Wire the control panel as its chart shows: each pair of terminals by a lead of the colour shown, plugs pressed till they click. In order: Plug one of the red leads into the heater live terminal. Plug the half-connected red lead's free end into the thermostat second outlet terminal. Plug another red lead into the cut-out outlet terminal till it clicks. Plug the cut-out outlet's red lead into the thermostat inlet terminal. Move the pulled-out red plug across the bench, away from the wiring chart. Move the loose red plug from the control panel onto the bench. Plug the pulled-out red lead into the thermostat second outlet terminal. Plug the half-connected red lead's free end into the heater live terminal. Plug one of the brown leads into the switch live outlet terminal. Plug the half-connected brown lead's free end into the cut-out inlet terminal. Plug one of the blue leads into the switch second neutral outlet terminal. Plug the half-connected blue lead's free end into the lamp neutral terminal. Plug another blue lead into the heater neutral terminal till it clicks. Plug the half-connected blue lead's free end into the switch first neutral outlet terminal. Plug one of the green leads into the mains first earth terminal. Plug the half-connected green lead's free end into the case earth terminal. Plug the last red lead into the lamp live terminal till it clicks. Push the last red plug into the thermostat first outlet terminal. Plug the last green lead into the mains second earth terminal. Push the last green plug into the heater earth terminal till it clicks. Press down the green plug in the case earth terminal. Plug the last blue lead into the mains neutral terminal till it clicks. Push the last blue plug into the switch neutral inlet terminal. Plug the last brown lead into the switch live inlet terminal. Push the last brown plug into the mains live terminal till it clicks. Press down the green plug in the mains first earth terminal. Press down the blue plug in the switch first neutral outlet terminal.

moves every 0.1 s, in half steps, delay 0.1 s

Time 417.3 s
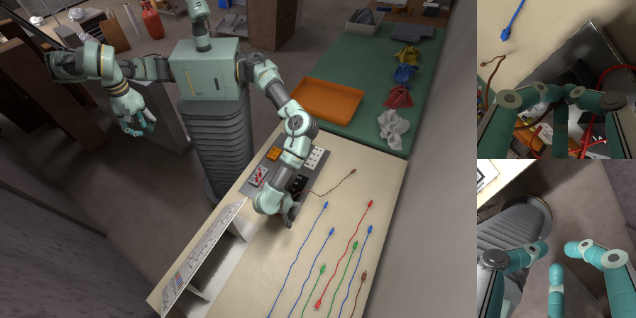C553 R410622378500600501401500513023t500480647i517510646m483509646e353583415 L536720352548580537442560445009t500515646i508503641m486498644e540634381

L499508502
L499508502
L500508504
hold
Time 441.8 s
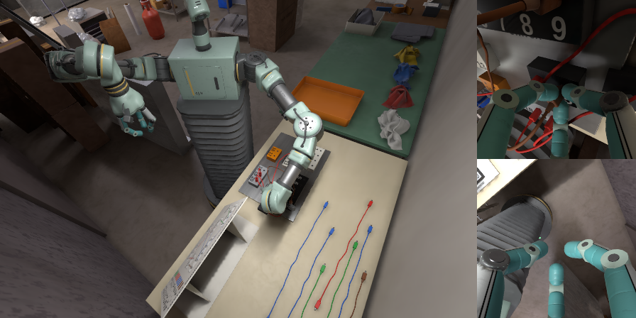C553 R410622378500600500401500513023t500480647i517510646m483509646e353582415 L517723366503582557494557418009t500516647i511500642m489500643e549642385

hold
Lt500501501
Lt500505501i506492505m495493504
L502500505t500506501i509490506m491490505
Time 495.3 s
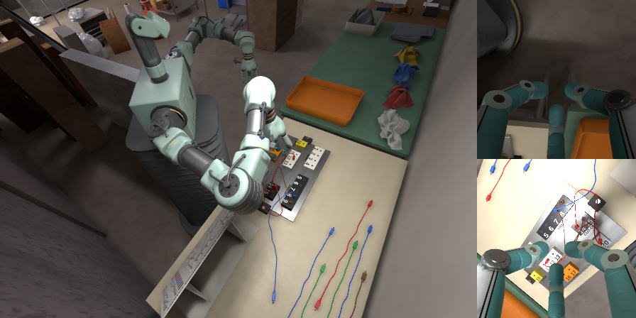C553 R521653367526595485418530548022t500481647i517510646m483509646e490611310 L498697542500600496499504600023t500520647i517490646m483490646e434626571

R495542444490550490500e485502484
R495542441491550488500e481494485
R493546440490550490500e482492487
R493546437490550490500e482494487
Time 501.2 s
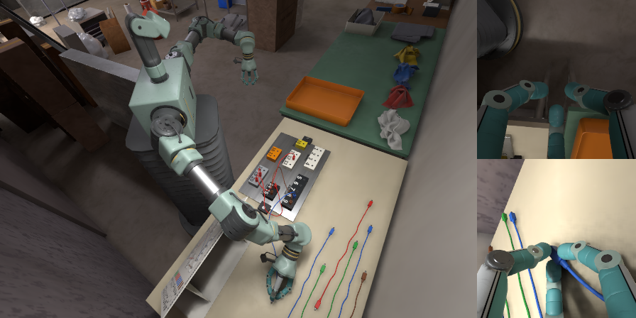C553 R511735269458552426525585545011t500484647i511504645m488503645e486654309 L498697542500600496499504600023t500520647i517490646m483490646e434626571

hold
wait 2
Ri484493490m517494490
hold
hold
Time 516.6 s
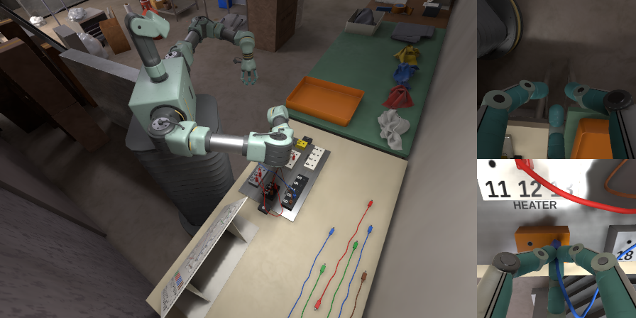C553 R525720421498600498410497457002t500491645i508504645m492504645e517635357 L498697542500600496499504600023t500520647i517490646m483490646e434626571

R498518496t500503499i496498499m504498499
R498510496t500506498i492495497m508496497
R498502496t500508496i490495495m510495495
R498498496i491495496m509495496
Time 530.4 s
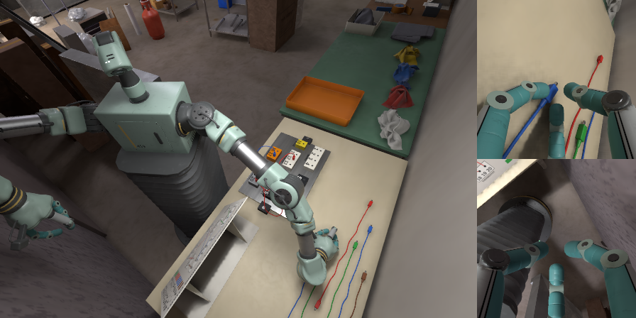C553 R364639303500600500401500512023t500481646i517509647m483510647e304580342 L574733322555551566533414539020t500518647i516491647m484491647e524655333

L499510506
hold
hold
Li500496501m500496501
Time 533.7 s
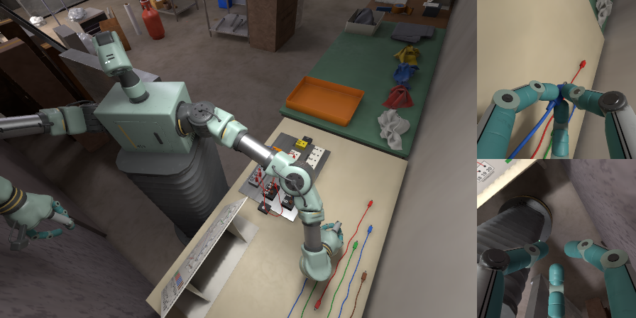C553 R364639303500600500401500512023t500481646i517509647m483510647e304580342 L575714323555551565533414540009t500515647i511500643m489500643e533637339

L498408504
L498428504
L498446504
L498466504
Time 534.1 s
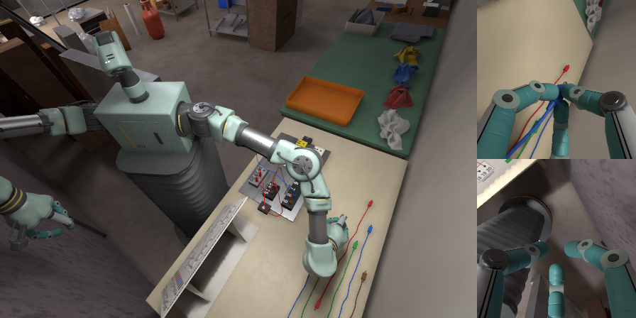C553 R364639303500600500401500512023t500481646i517509647m483510647e304580342 L575701323555551566533414540009t500515647i511500643m489500643e536629343

hold
L497490503
hold
hold
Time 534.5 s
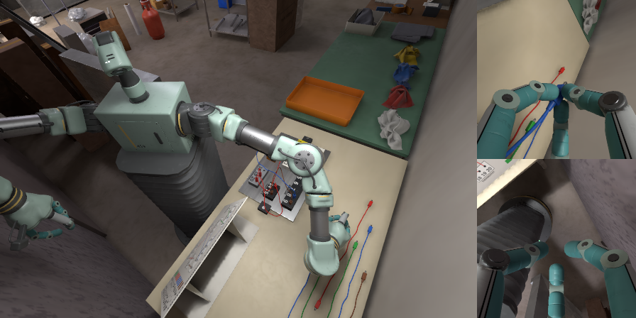C553 R364639303500600500401500512023t500481646i517509647m483510647e304580342 L575698323555551566533414539009t500515647i511500643m489500643e537628343

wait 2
B499500500
B493503505
B480507513
B465512523
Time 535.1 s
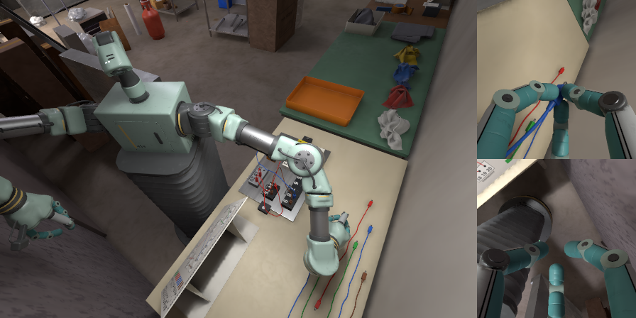C553 R365639303500600500401500511023t500481646i517509647m483510647e307580343 L576698325555551567532414539009t500515647i511500643m489500643e539628348

B453515531
B445518537
B440519540
B441519539
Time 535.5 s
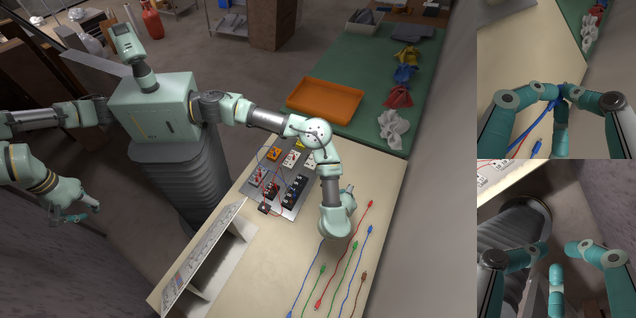C553 R381638318500600500400500504023t500481646i517509647m483510647e317580351 L589698355550551570529414542009t500515647i511500643m489500643e550628373

B448517535
B458514528
B471510520
B485505510
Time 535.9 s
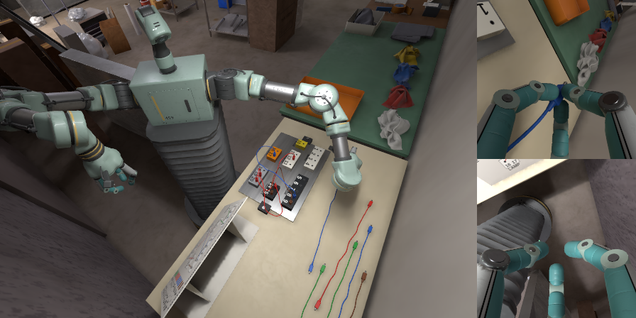C553 R400638338500600500400500494023t500481646i517509647m483510647e333581363 L603698395542551575525414545009t500515647i511500643m489500643e561628406

B492506507
B489514512
B479526521
B469536530
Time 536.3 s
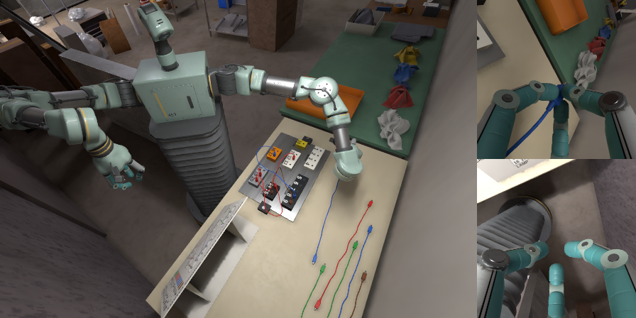C553 R405640339501600501400501490023t500481646i517509647m483510647e343581367 L607697406540550577523413545009t500515647i511500643m489500643e569628422

B462543536
B459546539
B460545538
B464541535
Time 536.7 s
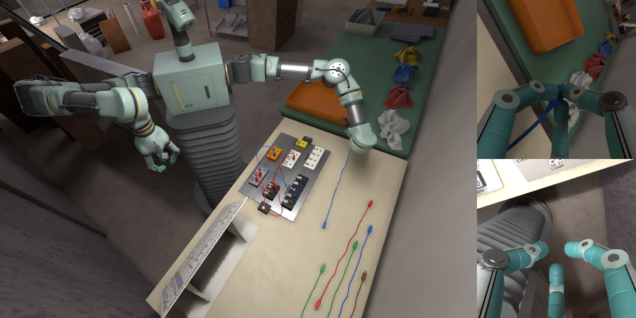C553 R436638360500600499402500480023t500481646i517509647m483510647e369580377 L629699446531552580519414548009t500515647i511500643m489500643e588628456

B471533528
B481522519
B491510509
hold
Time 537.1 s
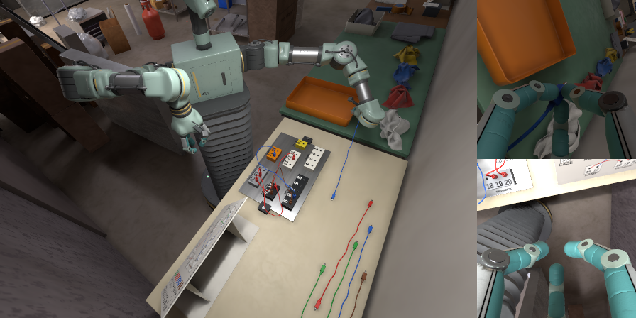C553 R452638371500600500404500473023t500481646i517509647m483510647e381581383 L639698470526551582515414549009t500515647i511500643m489500643e596628473

hold
hold
hold
hold
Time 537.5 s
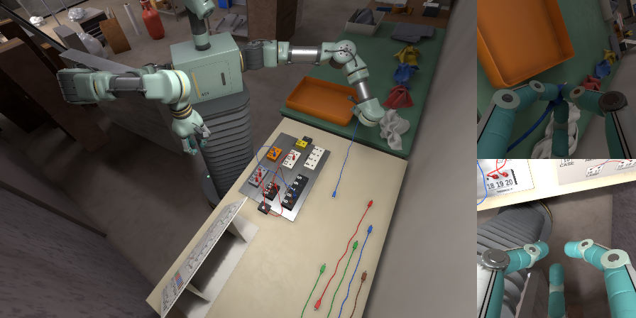C553 R451639370500600501404501473023t500481646i517509647m483510647e382581384 L638697470526551582515414548009t500515647i511500643m489500643e596628474

hold
hold
hold
hold
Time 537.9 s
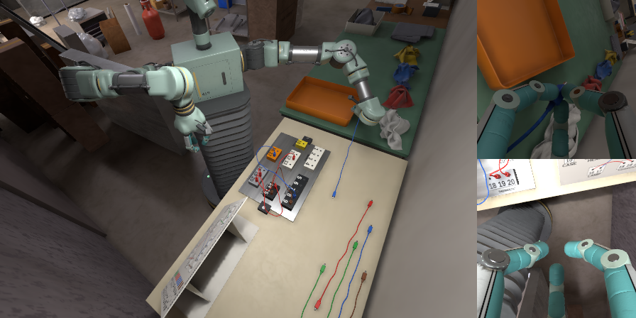C553 R453638372500600500404500473023t500481646i517509647m483510647e382580384 L639698472525551582515414549009t500515647i511500643m489500643e596628475

hold
hold
hold
L483492494497502500500
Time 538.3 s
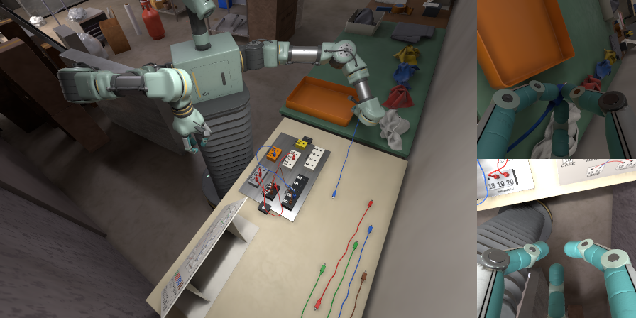C553 R452639371500600500404500473023t500481646i517509647m483510647e382580384 L639698471526551582515414549009t500515647i511500643m489500643e596628475

L465488480494506503500
L443486465486514505500
L427488456477520508500
L416490450470526511500
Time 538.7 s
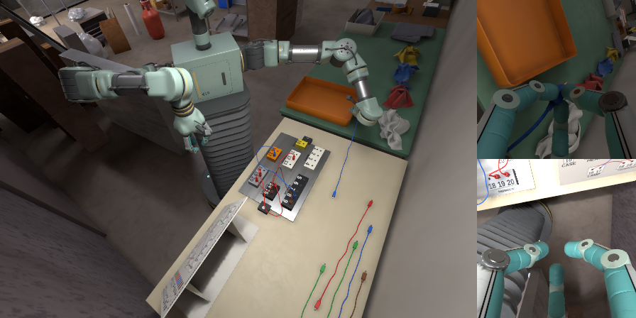C553 R452639371500600500404500473023t500481646i517509647m483510647e382580384 L636697469527553580517415551009t500515647i511500643m489500643e596626476

L412492448465530516500
R497498503 L410492447465532518500
L410492447465534521500
L412492445465534521500
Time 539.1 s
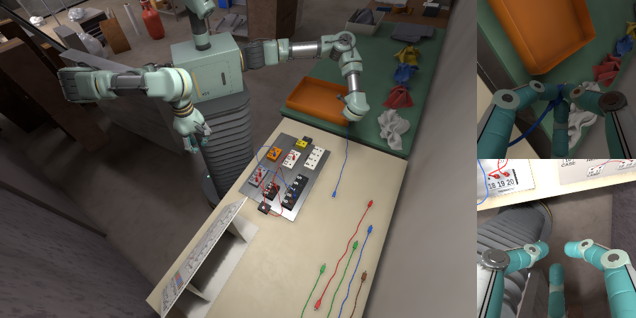C553 R452639371500600500404500473023t500481646i517509647m483510647e382580384 L621697459535570562534429561009t500515647i511500643m489500643e597624486

L410494447466534523500
L412494445468534524500
L412494445468534527500
L413494447470532530500
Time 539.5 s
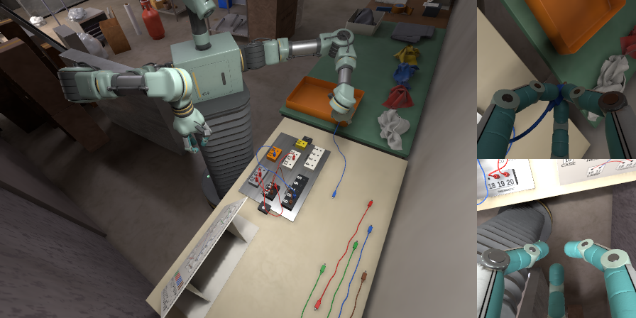C553 R452639371500600500404500473023t500481646i517509647m483510647e382581384 L607697449535584542554445564009t500515647i511500643m489500643e597625491

L413494447470534530500
L413494447473534530500
L413496447475534531500
L415496445476534533500
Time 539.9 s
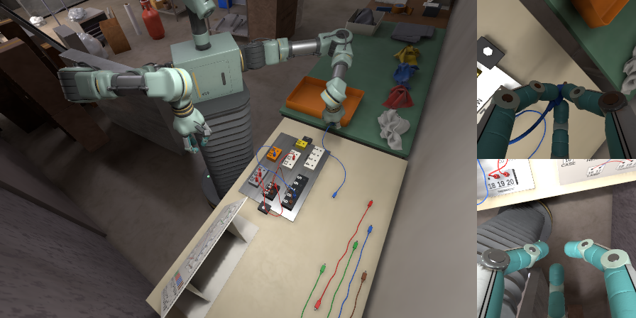C553 R452639371500600500404500473023t500481646i517509647m483510647e382581384 L596697441528593524570463561009t500515647i511500643m489500643e597625493

L415496445477534534500
L413496444479534536500e501496486
L413496444480534537500e501494480
L413496444481534539500e500492473
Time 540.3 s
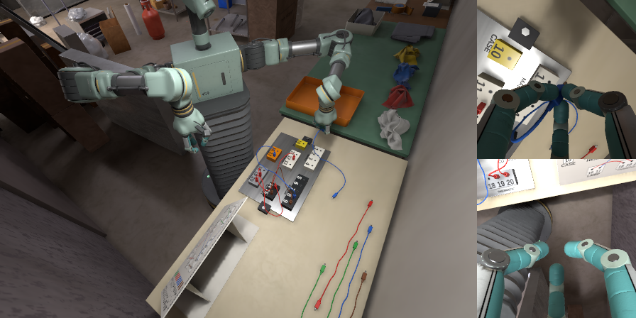C553 R452639371500600500404500473023t500481646i517509647m483510647e382580384 L582697432514599509585484549009t500515647i511500643m489500643e597626492

L416496444483532537500
L416496444484532539500
L416498444487534539500
L416500441488534541500
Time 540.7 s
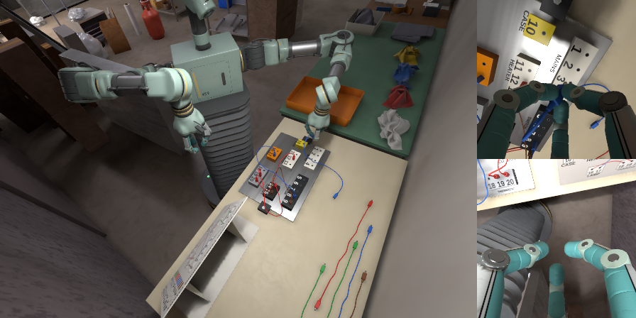C553 R452639371500600500404500473023t500481646i517509647m483510647e382581384 L567697421492600498595509531009t500515647i511500643m489500643e597625486

L416506441490534539500
L417516443491534541500
L422530447494534541500
L435550456497534541500
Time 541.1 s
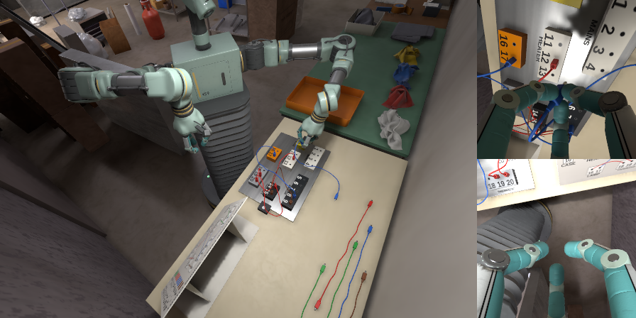C553 R452639371500600500404500473023t500481646i517509647m483510647e382581384 L553698412470595497594530512009t500515647i511500643m489500643e596627476

L452570465497532538500
L470582479499524531500
L483584491498516521500
L493572498
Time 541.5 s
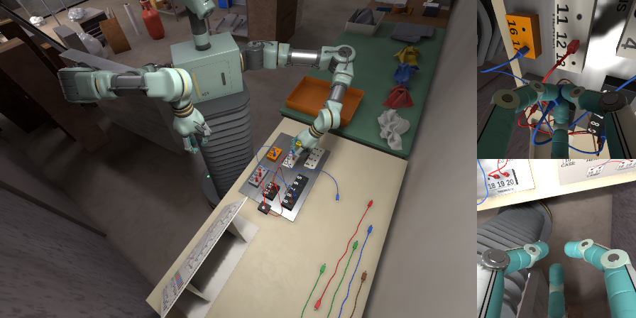C553 R452639371500600500404500473023t500481646i517509647m483510647e382580384 L545709406451587503587549497009t500515647i511500643m489500643e594634467

L497556503498504504500
L497532503
L497516503e496502487
L499504501
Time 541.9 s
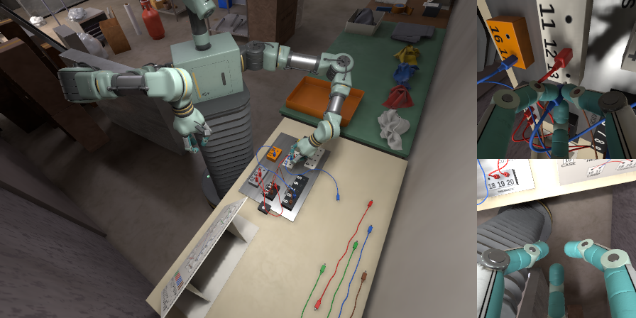C553 R452639371500600500404500473023t500481646i517509647m483510647e382580384 L545718406448586504585552494009t500515647i511500643m488500643e594638465

hold
hold
hold
L498500504498500504500
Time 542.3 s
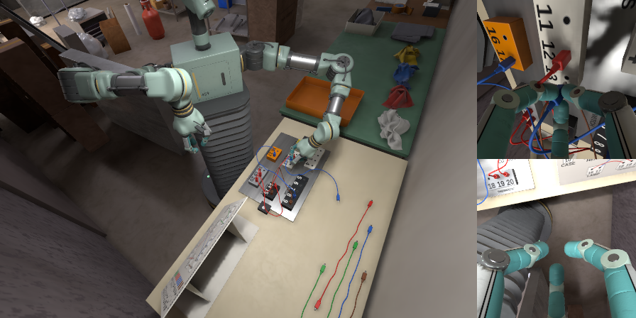C553 R452639371500600500404500473023t500481646i517509647m483510647e382581384 L545718406449586504585552494009t500515647i511500643m488500643e594637465

L500504506497500508500
L500506506495500510500
L500508503495500510500
hold
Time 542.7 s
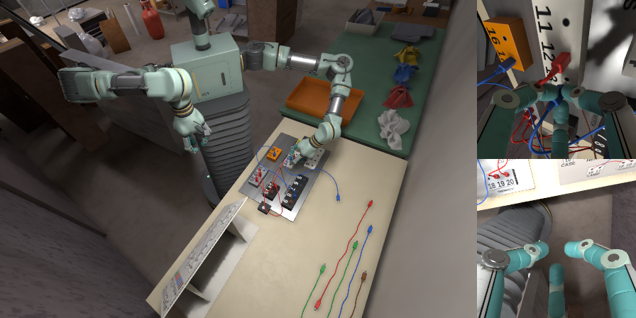C553 R452639371500600500404500473023t500481646i517509647m483510647e382581384 L545719406445584503583555494009t500515647i511500643m488500643e594638466

L499506501498500504500
L499504501
L497506503
L499506501
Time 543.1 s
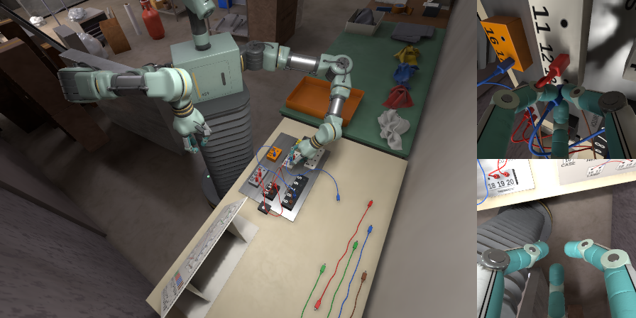C553 R452639371500600500404500473023t500481646i517509647m483510647e382581384 L545720406443582502582557493009t500515647i511499643m488500643e594639466

L499508501
L499510501
L500512503
hold
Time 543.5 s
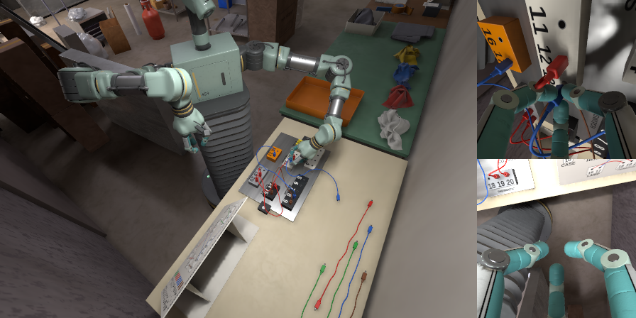C553 R452639371500600500404500473023t500481646i517509647m483510647e382581384 L545722406443582502582557493009t500515647i511498643m488500643e593640466

hold
L498506504
hold
hold
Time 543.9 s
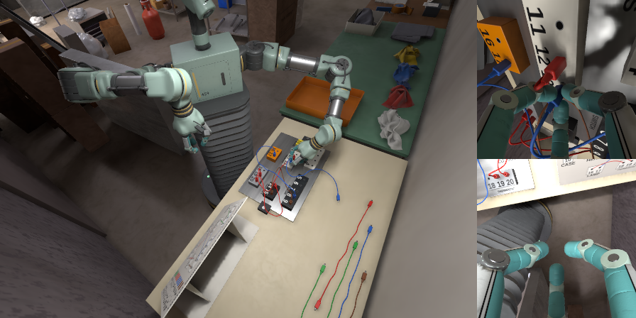C553 R452639371500600500404500473023t500481646i517509647m483510647e382581384 L545722406443582502582557493009t500515647i510498643m488500643e593640466

L498508507
L498512507
L498514510
L498516510
L498516507
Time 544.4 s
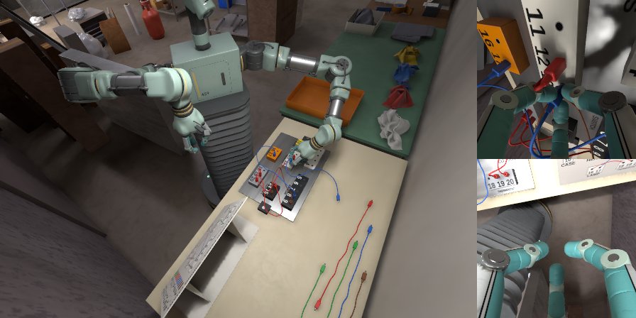C553 R452639371500600500404500473023t500481646i517509647m483510647e382581384 L545722406443582501582557493009t500515647i510498642m488500643e593640466

L498516507
hold
hold
hold
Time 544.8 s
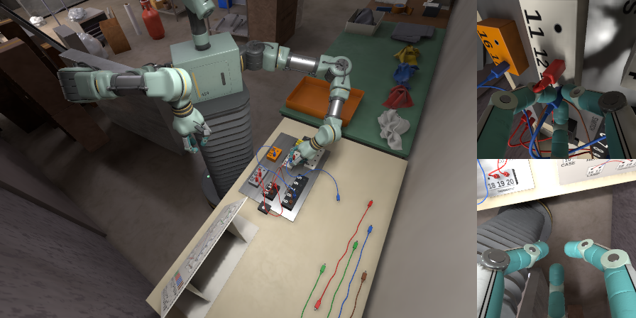C553 R452639371500600500404500473023t500481646i517509647m483510647e382581384 L545723406443582501582557493009t500515647i510497642m488499643e593641466

L498506507t500506500i510491505m491491504
L495500507i512489506m490489504
L494490505502500487500i513489506m490488504
L493482504501500475500t500506502i510493504m496493502
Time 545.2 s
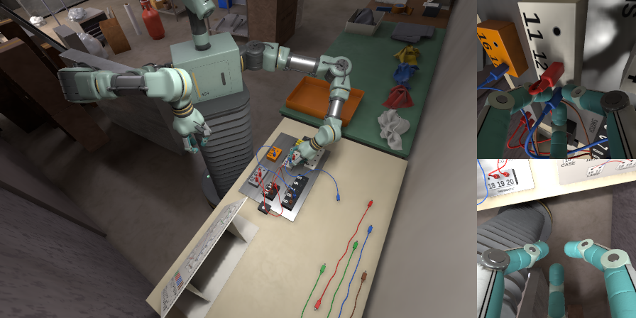C553 R452639371500600500404500473023t500481646i517509647m483510647e382581384 L545724407443582502582557493018t500516645i515491645m483493646e593641466

L492478500499500463500t500506501i501500500m501499500
L490478498497500459500t500504501i497503499
L489478497499500457500t500500499i496504498m503502499
L492478497499500457500t500498500
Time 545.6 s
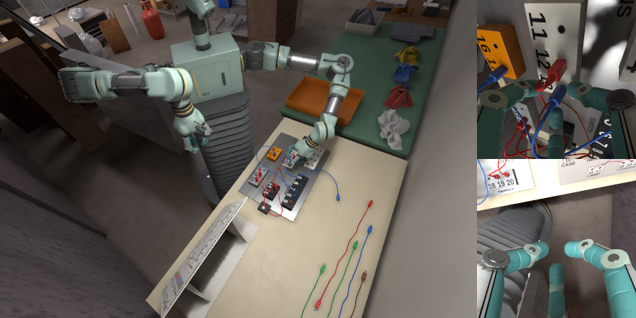C553 R452639371500600500404500473023t500481646i517509647m483510647e382580384 L545721407459591502591541493031t500523647i520487648m480488647e593635464

L492478497499500457500
L492480497499500457500
L492480497497500459500
L490482498499500460500
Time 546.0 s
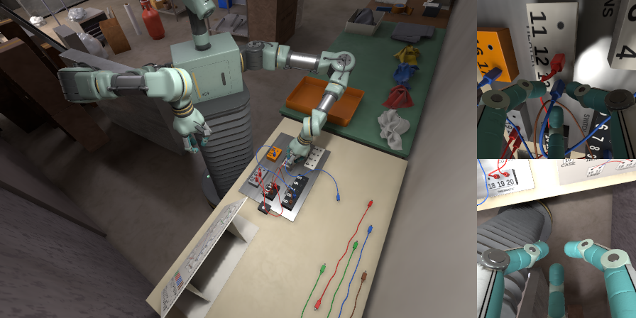C553 R452639371500600500404500473023t500481646i517509647m483510647e382581384 L544719406478598501597522493027t500521647i519489647m482489647e592632459

L493484498498498472500
hold
hold
hold
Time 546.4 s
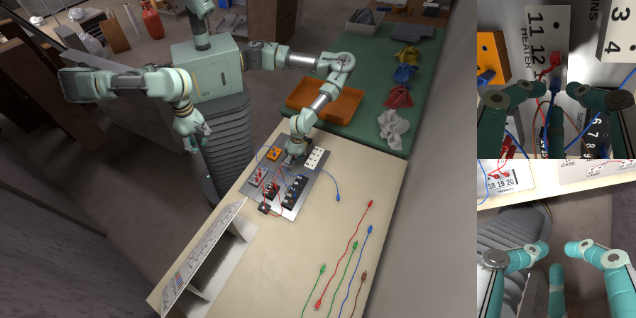C553 R452639371500600500404500473023t500481646i517509647m483510647e382580384 L544717406495600501600505494027t500521647i519489647m482489647e590629453

hold
L496504504t500495500i496502500m503502500
L493508507i491505500m509505500
Lt500495500i495503500m504503500
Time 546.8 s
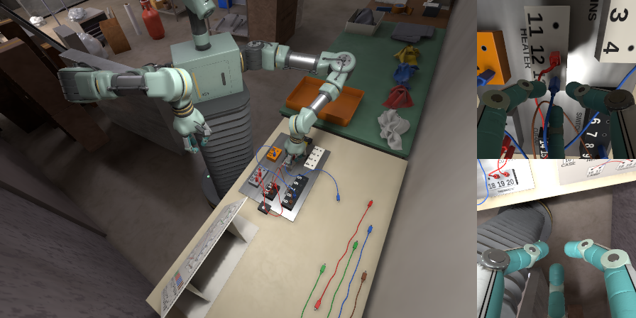C553 R452639371500600500404500473023t500481646i517509647m483510647e382580384 L544717406496600500600504494023t500518647i517490647m483490647e590629453

Lt500495500i495503500m504503500
Lt500497499i496502498m503502498
L498498504t500489495i485509492m514508492
L500498503t500496499i495503498m504503498
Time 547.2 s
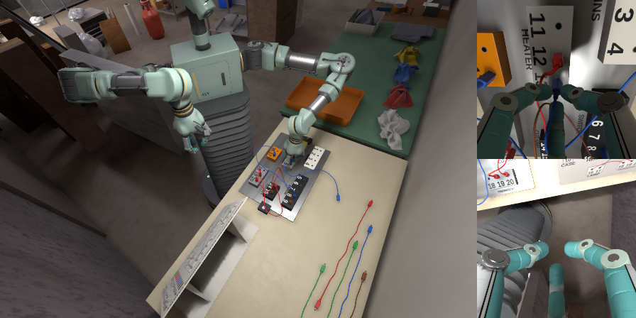C553 R452639371500600500404500473023t500481646i517509647m483510647e382580384 L543718406496600501600504494009t500513646i510494646m489494646e590630453

L503498503t500490495i488507493m511506493
L503500503t500485491i481511486m518510487
Lt500485492i482511487m518510488
Lt500487493i484509489m516509490
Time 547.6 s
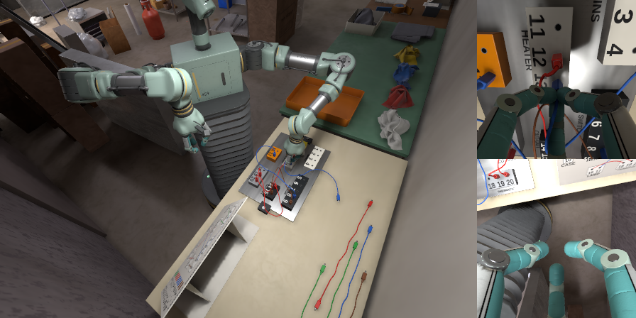C553 R452639371500600500404500473023t500481646i517509647m483510647e382580384 L544718407496600500600504494001t500509645i507496644m492496644e590630453

Lt500488493
Lt500489494i485509490m515508491
Lt500490494i486508491m514508491
Lt500490495i487508492m513507492
Lt500491495i487507492
L497500503i488507492m512507493
Lm512506493
L496502504t500492496i489507493m511506494
L496506504
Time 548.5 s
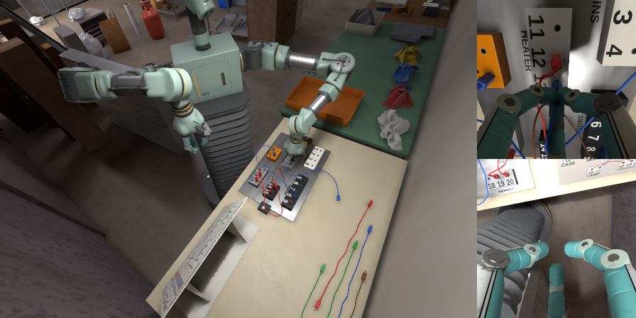C553 R452639371500600500404500473023t500481646i517509647m483510647e382581384 L544718407496600500600504494001t500509645i507496645m492496644e590630453

L496510504i489506493
L497516503e493506487
L497522503
L500526503
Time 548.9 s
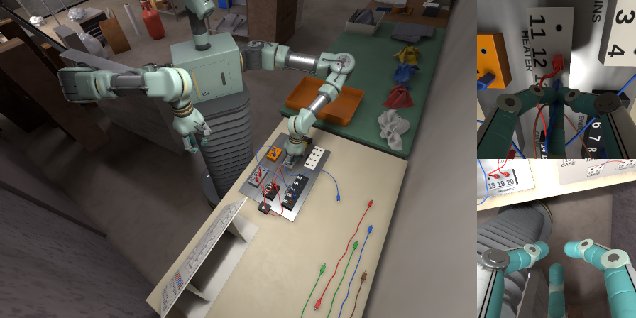C553 R452639371500600500404500473023t500481646i517509647m483510647e382580384 L544719407496600500600504494001t500509645i507496645m492496644e590630453

L498528504
Lt500491496i488507493m512507494
L498520504t500489494i485508491m514508491
L498510504t500487493i483509489m516509490
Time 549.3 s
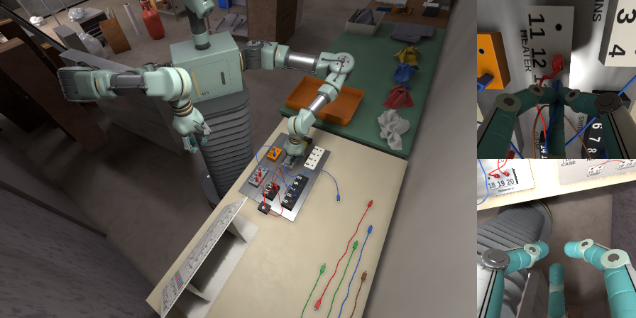C553 R452639372500600500404500473023t500481646i517509647m483510647e383580384 L544719407496600500600504494001t500509644i507496644m493496644e590630452

L498504504i483510489
L498498504t500486493i482510488m517510489
L498496504
hold
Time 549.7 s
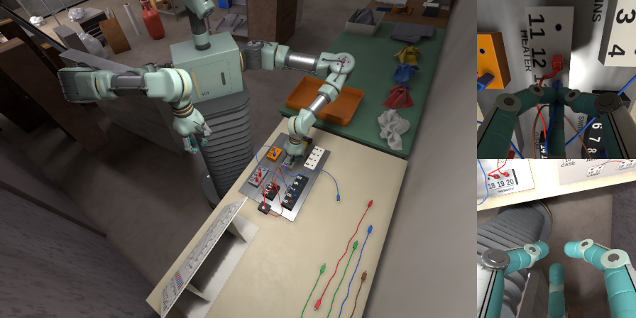C553 R452639371500600500404500473023t500481646i517509647m483510647e383581384 L544719407496600500600504494001t500508645i507496644m493496644e590629453

Lt500487493
Lt500488493i484509489m516509490
Lt500489494i485509491m514508491
Lt500490495i486508492m513508492
Lt500491495i487507492m513507493
Lt500495497i492504495m508504496
Lt500504500i502499500m498499500
Lt500510501i509495502m492495502
